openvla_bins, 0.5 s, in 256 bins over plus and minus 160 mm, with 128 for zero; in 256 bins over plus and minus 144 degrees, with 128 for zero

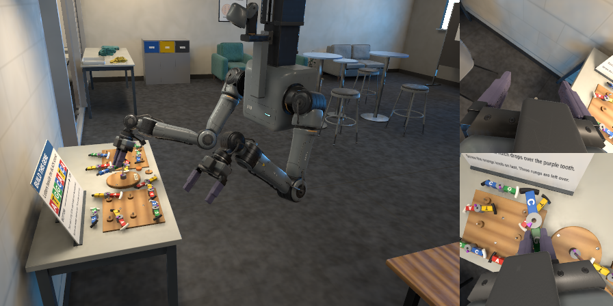R -527 50 1598, -32 95 -3, -74 -23 64, 17. L -102 130 1103, -53 81 -26, -74 -29 61, 94. Base. Camera 854, 4 -91 -40

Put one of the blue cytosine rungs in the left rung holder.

153 156 112 130 131 132 1 128 128 128 128 128 128 255 128 128 128
